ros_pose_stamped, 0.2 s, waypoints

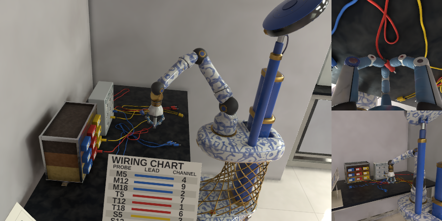R 489 -26 33, 1 -2 -100, -13 -99 2, 11, tips 0 -14 130, 13 9 132, -10 3 130. Base. Camera 710 1411 990, -17 -85 -50, -99 15 7
pose: {position: {x: 0.4886, y: -0.0255, z: 0.0327}, orientation: {x: 0.998, y: -0.067, z: 0.007, w: 0.012}}
gripper: {position: 0.0109}
thumb: {thumb_x: 0.0000, thumb_y: -0.0142, thumb_z: 0.1305}
index: {index_x: 0.0129, index_y: 0.0085, index_z: 0.1317}
middle: {middle_x: -0.0104, middle_y: 0.0026, middle_z: 0.1296}
base: {forward: 0.0000, left: 0.0000, turn_left: 0.000}

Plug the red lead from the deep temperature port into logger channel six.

pose: {position: {x: 0.4576, y: -0.0576, z: 0.0064}, orientation: {x: 1.000, y: -0.002, z: 0.004, w: 0.008}}
gripper: {position: 0.0000}
thumb: {thumb_x: 0.0000, thumb_y: -0.0088, thumb_z: 0.1273}
index: {index_x: 0.0031, index_y: 0.0019, index_z: 0.1247}
middle: {middle_x: -0.0040, middle_y: 0.0026, middle_z: 0.1251}
base: {forward: 0.0007, left: -0.0001, turn_left: 0.000}
